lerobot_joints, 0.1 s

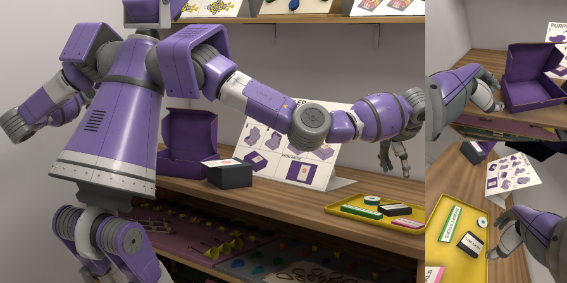R joints 41 58 18 58 80 -91 -93, 433 -580 127, 20 -13 -97, 55 84 0, 63, tips 15 8 125, 24 85 125, 6 86 125, -10 40 66. L joints -14 42 40 127 73 -60 26, 357 341 132, 15 -56 -82, -96 -27 0, 31, tips 15 -24 125, 24 -70 126, 6 -70 125, -10 -40 66. Torso joints 466. Base. Camera -1154 -1120 524, 79 58 -19, 59 -81 0
{"right_j1.pos": 41.4, "right_j2.pos": 58.4, "right_j3.pos": 18.0, "right_j4.pos": 58.5, "right_j5.pos": 80.3, "right_j6.pos": -91.4, "right_j7.pos": -93.3, "right_grip.pos": 65, "right_thumb_x.pos": 14.5, "right_thumb_y.pos": 7.8, "right_thumb_z.pos": 124.8, "right_index_x.pos": 23.9, "right_index_y.pos": 85.2, "right_index_z.pos": 125.3, "right_middle_x.pos": 6.1, "right_middle_y.pos": 85.6, "right_middle_z.pos": 125.0, "right_ring_x.pos": -9.9, "right_ring_y.pos": 40.1, "right_ring_z.pos": 65.7, "left_j1.pos": -14.3, "left_j2.pos": 41.6, "left_j3.pos": 39.6, "left_j4.pos": 126.6, "left_j5.pos": 73.4, "left_j6.pos": -59.9, "left_j7.pos": 25.8, "left_grip.pos": 33, "left_thumb_x.pos": 15.0, "left_thumb_y.pos": -23.6, "left_thumb_z.pos": 124.5, "left_index_x.pos": 23.9, "left_index_y.pos": -70.0, "left_index_z.pos": 125.7, "left_middle_x.pos": 5.9, "left_middle_y.pos": -70.1, "left_middle_z.pos": 125.1, "left_ring_x.pos": -9.9, "left_ring_y.pos": -40.5, "left_ring_z.pos": 65.8, "t1.pos": 466.1, "forward.pos": 0.0, "left.pos": 0.0, "turn_left.pos": 0.0}

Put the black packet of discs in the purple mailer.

{"right_j1.pos": 40.2, "right_j2.pos": 58.0, "right_j3.pos": 18.7, "right_j4.pos": 58.9, "right_j5.pos": 80.2, "right_j6.pos": -90.7, "right_j7.pos": -93.1, "right_grip.pos": 68, "right_thumb_x.pos": 14.6, "right_thumb_y.pos": 5.9, "right_thumb_z.pos": 124.8, "right_index_x.pos": 23.8, "right_index_y.pos": 87.8, "right_index_z.pos": 125.3, "right_middle_x.pos": 6.0, "right_middle_y.pos": 87.6, "right_middle_z.pos": 125.0, "right_ring_x.pos": -9.9, "right_ring_y.pos": 40.3, "right_ring_z.pos": 65.3, "left_j1.pos": -14.3, "left_j2.pos": 41.6, "left_j3.pos": 39.6, "left_j4.pos": 126.6, "left_j5.pos": 73.4, "left_j6.pos": -59.9, "left_j7.pos": 25.8, "left_grip.pos": 33, "left_thumb_x.pos": 14.9, "left_thumb_y.pos": -23.9, "left_thumb_z.pos": 124.5, "left_index_x.pos": 23.7, "left_index_y.pos": -70.8, "left_index_z.pos": 125.6, "left_middle_x.pos": 5.9, "left_middle_y.pos": -70.1, "left_middle_z.pos": 125.1, "left_ring_x.pos": -9.9, "left_ring_y.pos": -40.5, "left_ring_z.pos": 65.9, "t1.pos": 466.1, "forward.pos": 0.0, "left.pos": 0.0, "turn_left.pos": 0.0}
